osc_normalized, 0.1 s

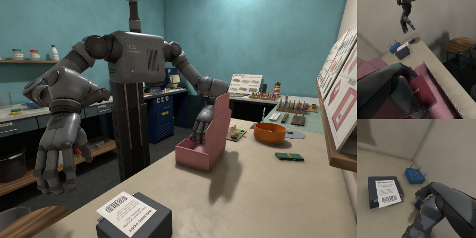R 530 -444 973, 7 10 -99, 80 -60 0, 96, tips 17 -11 123, 29 102 125, 6 105 124, -18 105 121. L 496 32 917, -11 -2 -99, -32 95 1, 80, tips 17 1 124, 28 -95 125, 6 -95 124, -17 -95 121. Base. Camera 944 -497 1204, -71 64 -30, 67 75 -1

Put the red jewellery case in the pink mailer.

[0.002, -0.001, 0.002, 0.005, 0.001, -0.004, -1.00, 0.000, 0.000, 0.000, 0.000, 0.000, 0.000, 0.000, 0.000, 0.000, 0.000, 0.000, 0.000, 0.001, -0.002, -0.099, 0.002, -0.002, -0.004, -0.35, 0.000, 0.000, 0.000, -0.001, 0.006, 0.003, 0.000, 0.000, 0.000, 0.000, 0.000, 0.000, 0.000, 0.000, 0.000]
